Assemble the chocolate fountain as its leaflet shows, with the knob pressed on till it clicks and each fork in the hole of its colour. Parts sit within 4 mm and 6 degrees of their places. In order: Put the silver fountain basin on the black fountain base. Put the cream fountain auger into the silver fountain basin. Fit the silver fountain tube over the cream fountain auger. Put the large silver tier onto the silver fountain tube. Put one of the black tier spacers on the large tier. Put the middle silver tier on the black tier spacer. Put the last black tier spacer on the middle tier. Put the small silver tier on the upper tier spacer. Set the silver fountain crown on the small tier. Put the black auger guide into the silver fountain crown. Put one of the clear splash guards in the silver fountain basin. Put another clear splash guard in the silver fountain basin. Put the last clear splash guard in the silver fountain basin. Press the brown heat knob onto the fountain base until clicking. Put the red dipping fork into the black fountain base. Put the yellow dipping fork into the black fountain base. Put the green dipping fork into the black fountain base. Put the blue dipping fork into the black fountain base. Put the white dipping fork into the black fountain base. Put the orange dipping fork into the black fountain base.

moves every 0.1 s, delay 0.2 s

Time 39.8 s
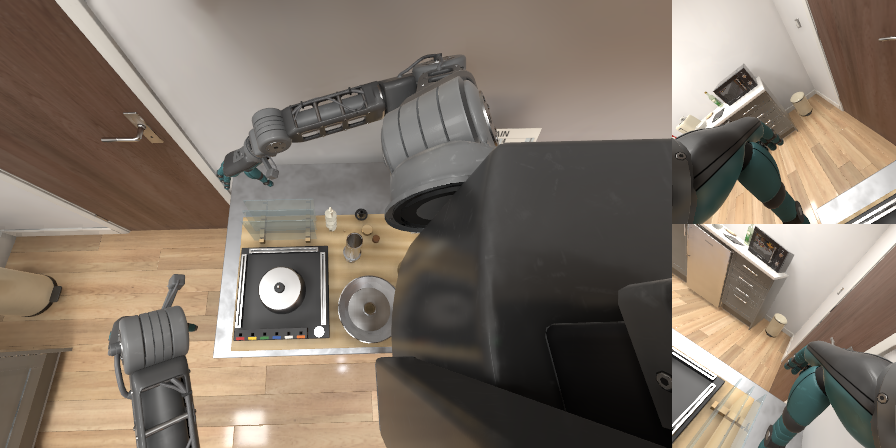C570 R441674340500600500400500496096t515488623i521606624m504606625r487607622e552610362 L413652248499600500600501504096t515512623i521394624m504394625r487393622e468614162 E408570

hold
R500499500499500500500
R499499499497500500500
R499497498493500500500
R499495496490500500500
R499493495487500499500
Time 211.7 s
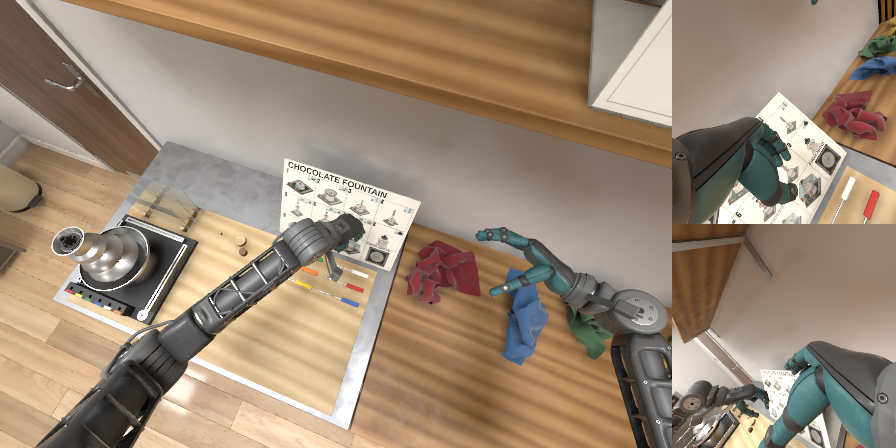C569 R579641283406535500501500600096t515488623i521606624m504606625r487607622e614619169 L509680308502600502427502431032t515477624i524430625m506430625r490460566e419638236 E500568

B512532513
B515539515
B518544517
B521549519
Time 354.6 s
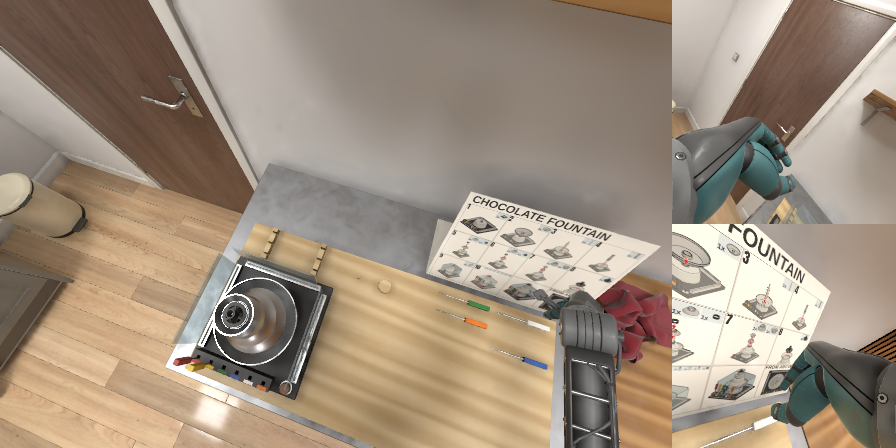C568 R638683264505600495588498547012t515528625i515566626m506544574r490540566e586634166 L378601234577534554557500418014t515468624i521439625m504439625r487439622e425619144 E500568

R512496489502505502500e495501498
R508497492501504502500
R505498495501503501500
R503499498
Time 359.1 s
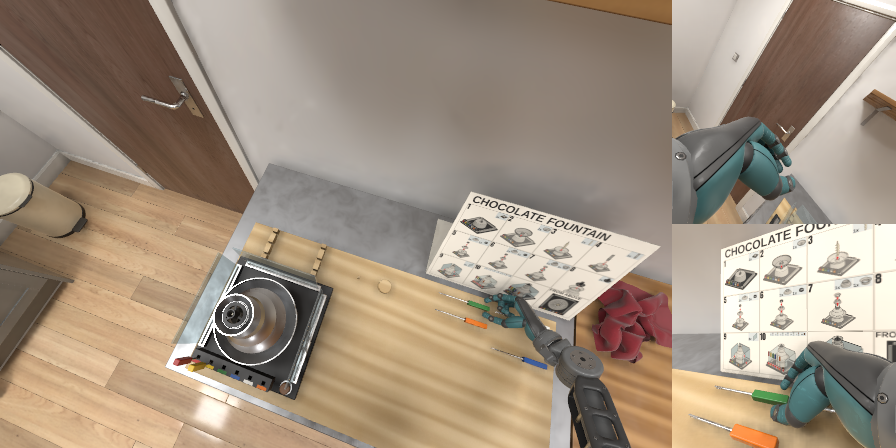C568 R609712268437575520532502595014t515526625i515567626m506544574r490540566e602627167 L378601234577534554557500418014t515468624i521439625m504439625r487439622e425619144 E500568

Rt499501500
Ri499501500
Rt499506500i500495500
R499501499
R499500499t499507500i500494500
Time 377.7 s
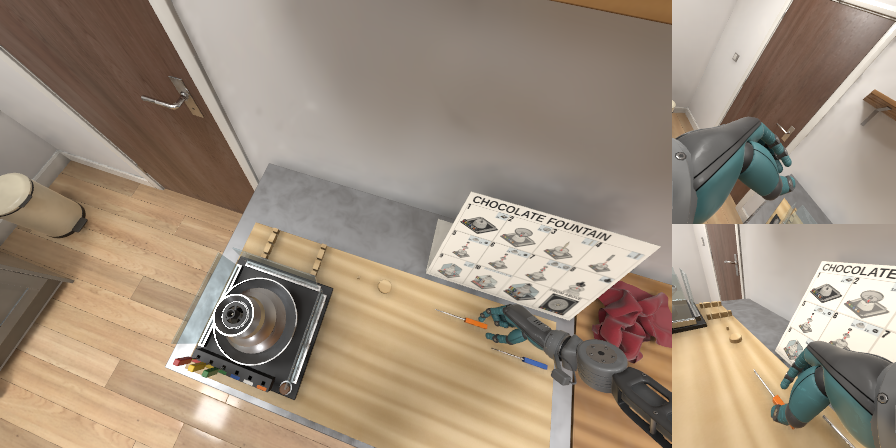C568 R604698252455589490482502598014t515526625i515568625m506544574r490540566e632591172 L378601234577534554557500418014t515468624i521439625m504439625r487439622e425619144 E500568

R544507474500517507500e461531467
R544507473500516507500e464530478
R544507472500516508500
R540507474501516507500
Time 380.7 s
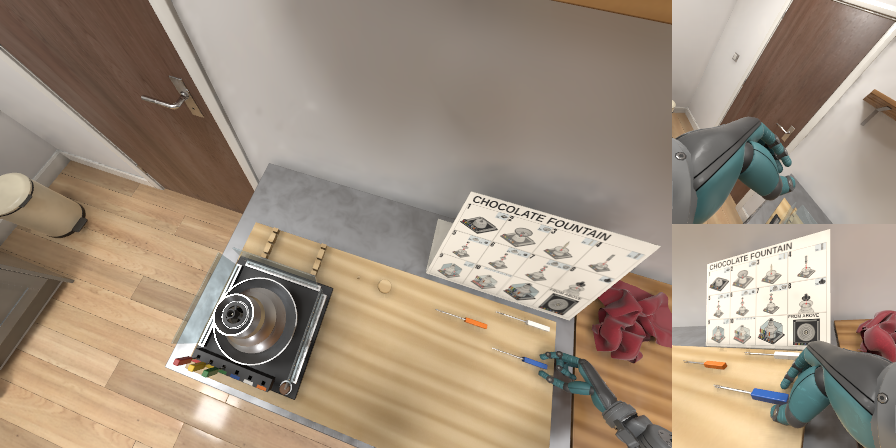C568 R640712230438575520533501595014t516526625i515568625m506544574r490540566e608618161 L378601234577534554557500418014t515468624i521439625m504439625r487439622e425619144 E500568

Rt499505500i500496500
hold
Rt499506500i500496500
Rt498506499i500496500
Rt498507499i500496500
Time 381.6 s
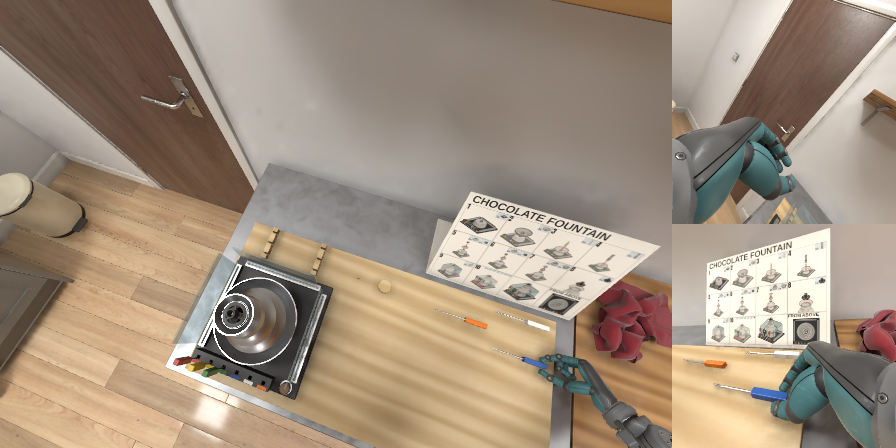C568 R640712230438576520532502595004t517532625i516560626m506544574r490540566e609618161 L378601234577534554557500418014t515468624i521439625m504439625r487439622e425619144 E500568

Rt499504499i501496499
Rt499510496i501491496m500500498r500500498
Rt500515494i502486494m500500497r500500497
Rt500516494
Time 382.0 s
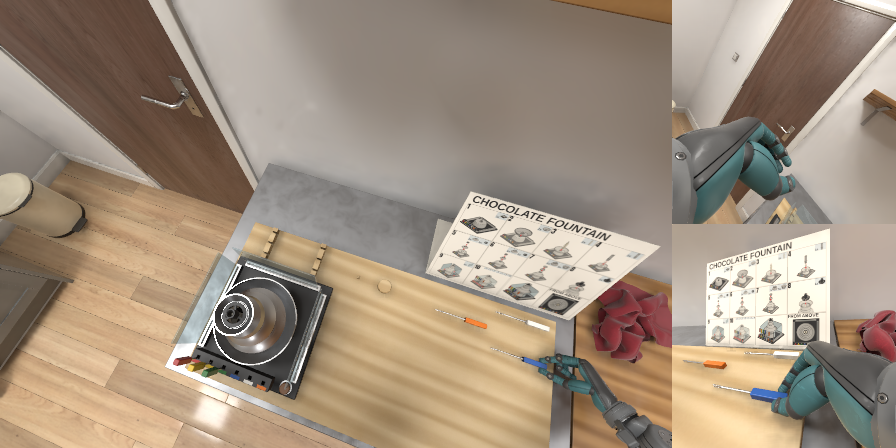C568 R640712230438576520533502595002t517533626i516558626m506544574r490540566e608618161 L378601234577534554557500418014t515468624i521439625m504439625r487439622e425619144 E500568

Rm500500497r500500497
Rm500500497r500500497
Rm500500497
Rm500500497r500500497
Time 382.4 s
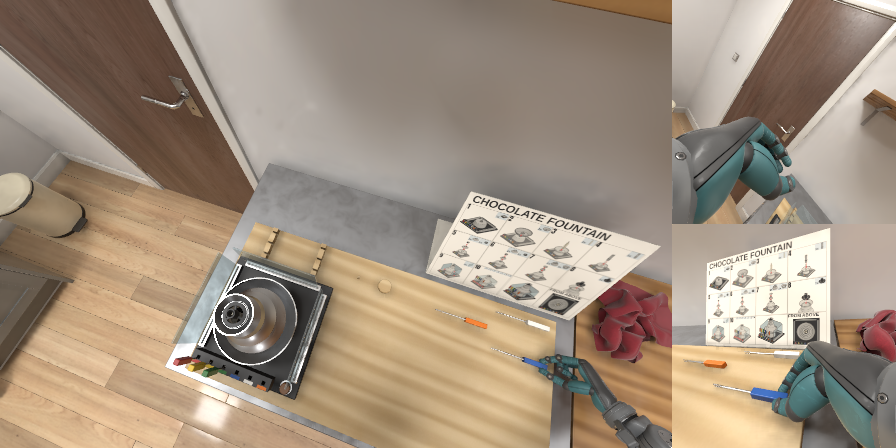C568 R640712230438576520533502595001t517534624i516557625m506544571r490540563e608618161 L378601234577534554557500418014t515468624i521439625m504439625r487439622e425619144 E500568

R500497501e502496498
R500492500m500500497r500501497e503492494
R495486503500498499500t500511497i502490497m500500497
R487483510499494497500t500507498i501494498
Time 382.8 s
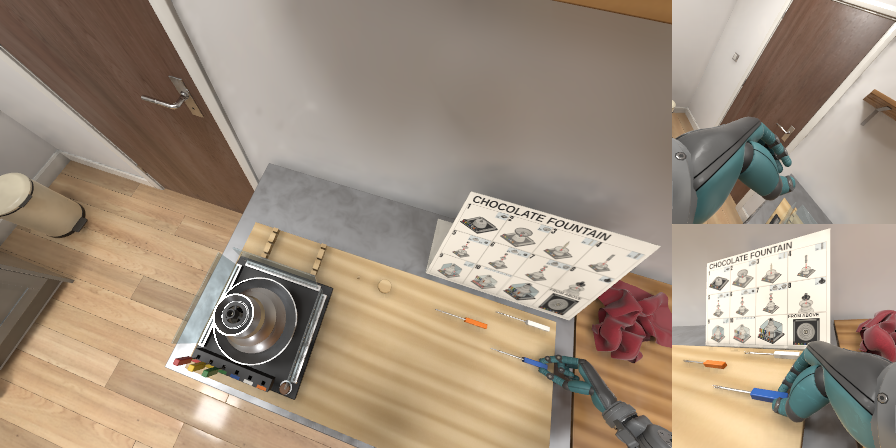C568 R640711230438576520533502595001t516534624i516557625m506544567r490540559e609616160 L377601235577534554557500418014t515468624i521439625m504439625r487439622e425619144 E500568

R477481517499489495500m500500498r500501499
R469479522499486493500t501508498i501492497
R464479524499484493500t501510497i502490497r500501499
R462480524499483493500t501511496i502489496m500500499e503492497
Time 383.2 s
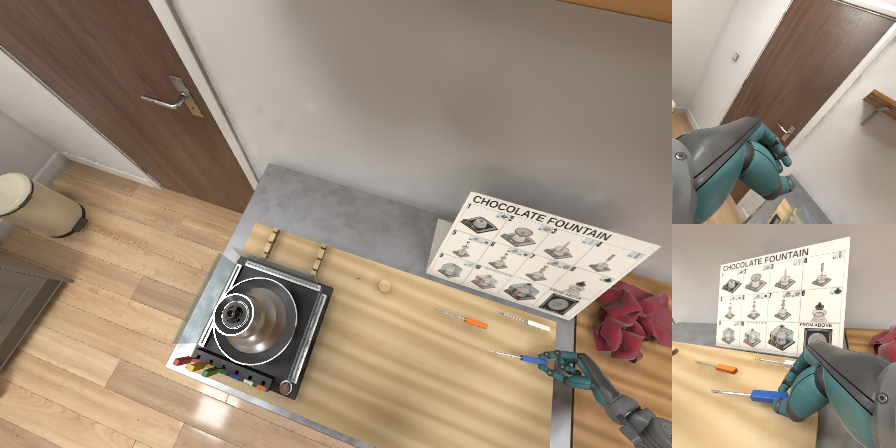C568 R634705234440579514524501597002t516534624i516558626m506545565r490542557e611611157 L378601234577534554557500418014t515468624i521439625m504439625r487439622e425619144 E500568

R462480525500483492500t501513496i502488496e495504498
R460482525500484492500t502514496i502486495e491511500
R460483526501484492500r500501500e496509504
R460483526501484492500i502485495e507502510
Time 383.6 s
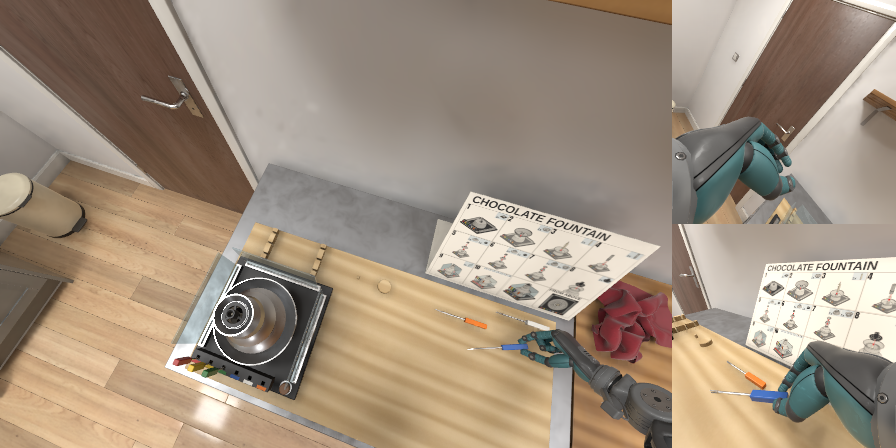C568 R618696244448585499499501600001t516535624i516558625m506545563r490542556e612608155 L378601234577534554557500418014t515468624i521439625m504439625r487439622e425619144 E500568

R459485526502483492500t501512496i502488496
R458485526503483492500t501508497i501492497
R457486526503484493500t501506498i501493498
R457486525503484493500m500500501r500499501
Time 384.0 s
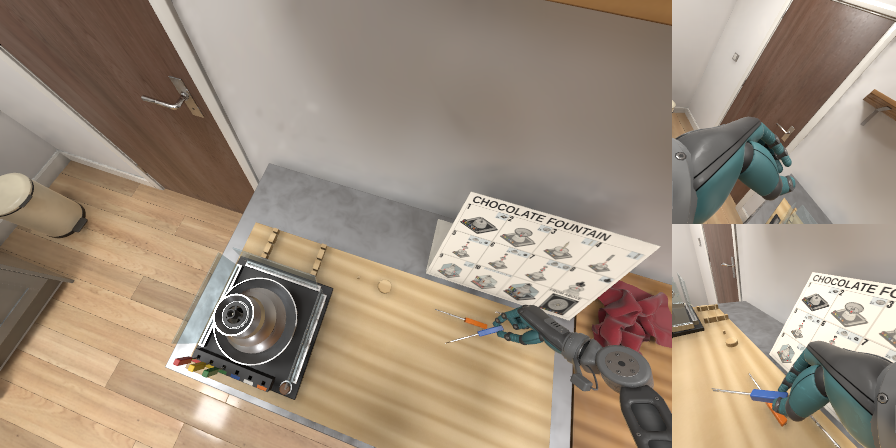C568 R601690256460591489475500597001t516535624i516557626m506545563r490543556e614609159 L378601234577534554557500418014t515468624i521439625m504439625r487439622e425619144 E500568

R456486525504483493500t501508498
R456486524505483493500t501507498
R455486523505484494500t500508498i501492497
R455486522505484495500t500509498i501491497
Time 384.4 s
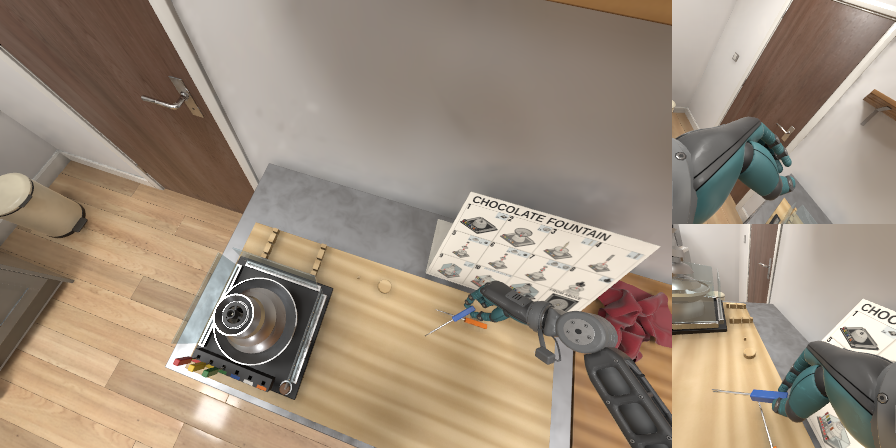C568 R580683268475596485448500585002t517534624i516558626m506545564r490543557e623611174 L378601234577534554557500418014t515468624i521439625m504439625r487439622e425619144 E500568

R456486522506484495500t500508498i501492497
R456486521506484495500t501509497i501491497e494521538
R455485519507483495500t501508498i501493498m500500499r500500499e492520540
R454484517507483496500t501507498e490518540
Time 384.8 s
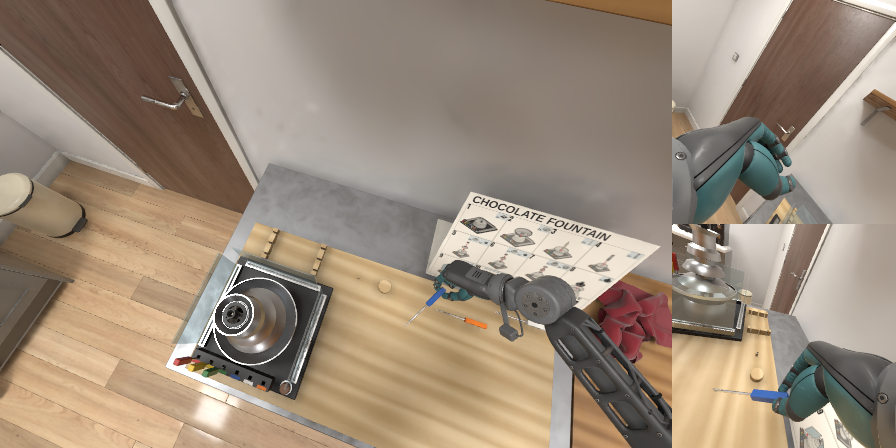C568 R563678277486598488431499572002t516534625i516558626m506545564r490542557e625615187 L378601235577534554557500418014t515468624i521439625m504439625r487439622e425619144 E500568

R456484516507484496500m500500501r500500501e485519538
R457484514508484497500m500500501r500500501e480520536
R457483511508483497500e478519534
R457481509508483497500
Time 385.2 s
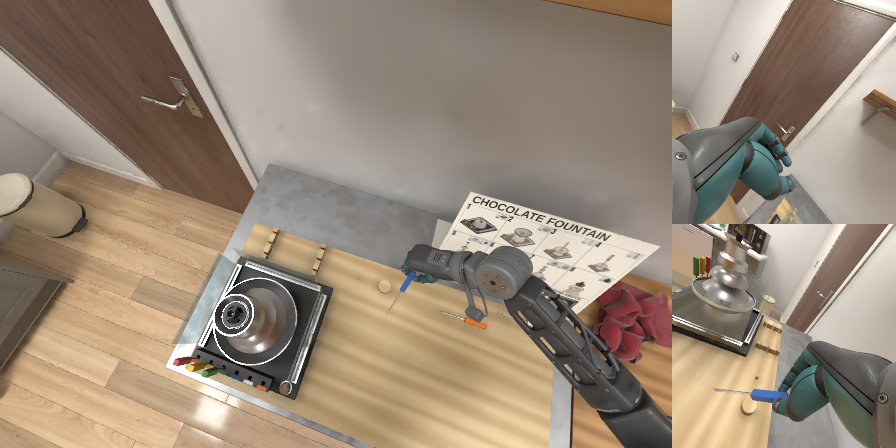C568 R544671285495600496415498553002t517534624i516558626m506545564r490542556e620624204 L378601235577534554557500418014t515468624i521439625m504439625r487439622e425619144 E500568

R457480507508484498500m500500501
R458479504508484499500
R459478500508484499500
R460476497508483500500
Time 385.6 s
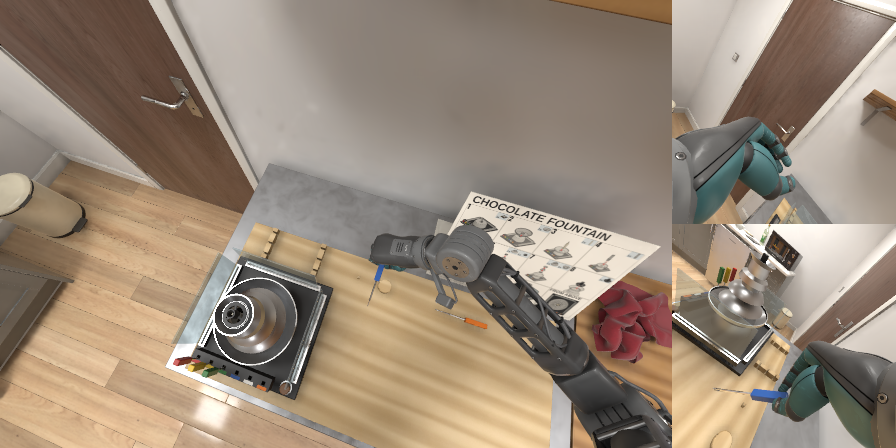C568 R525663290499600507404497529002t517534624i516558626m507545564r490542557e610631219 L378601235577534554557500418014t515468624i521439625m504439625r487439622e425619144 E500568

R461474493508483501500
R461473490508484501500e475505523
R462473486508484501500e474504521
R463472482508484502500
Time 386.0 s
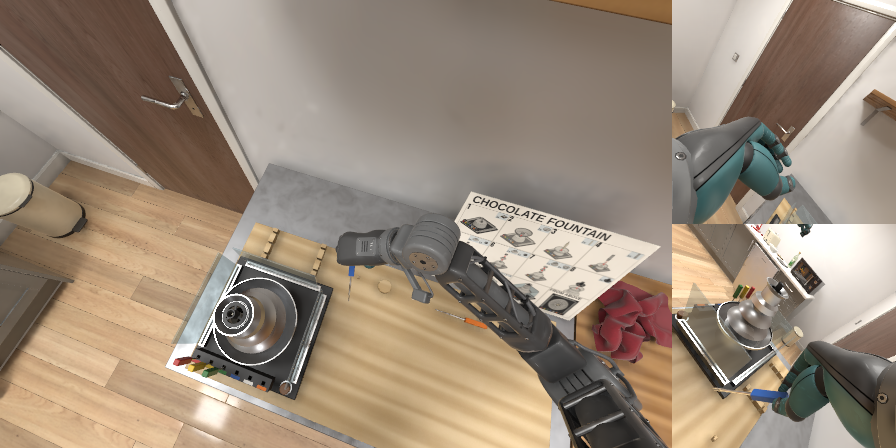C568 R507653289497598519400496504002t517534624i516558626m507545565r490542557e601633232 L378601235577534554557500418014t515468624i521439625m504439625r487439622e425619144 E500568

R465472479508484502500
R466473475508483502500
R466474472508483503500
R467476470508484504500
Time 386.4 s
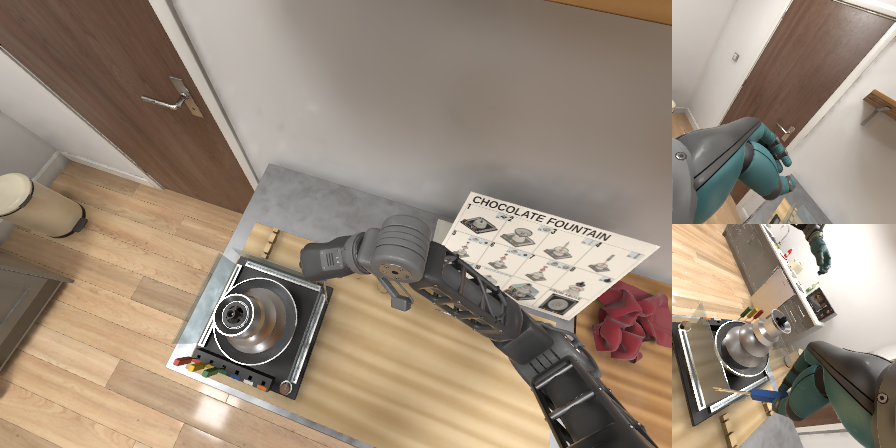C568 R491641282489595529402495479002t517534624i516558626m507545565r490542557e590634241 L378601234577534554557500418014t515468624i521439625m504439625r487439622e425619144 E500568

R468479468507484505500
R469482466507483505500e475502508
R470486465507483505500e476503505
R471492465506484505500e479502502
